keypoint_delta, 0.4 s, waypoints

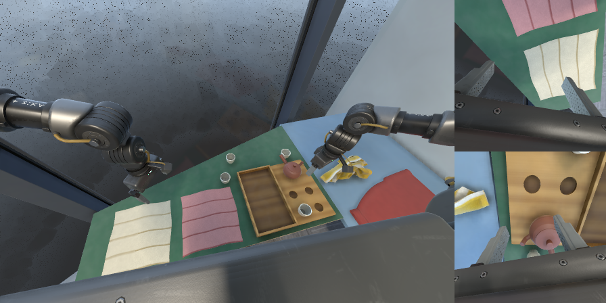R 399 592 354, -1 100 -1, -87 -1 -49, 73. L -259 511 238, 0 100 0, -30 0 -95, 110. Base. Camera 733, 0 79 61, 100 0 0

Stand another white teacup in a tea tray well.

R450510632511500479493502526 L500501500499499500499499500 B500500500
